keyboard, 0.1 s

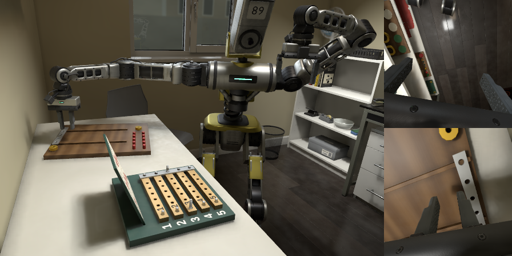R -491 405 1052, 1 100 0, -100 1 -5, 29. L 369 165 967, 0 100 0, 100 0 -4, 110. Base. Camera 486, 1 35 94, 100 -4 0

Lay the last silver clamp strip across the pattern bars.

R> a12 f2 w7 q2
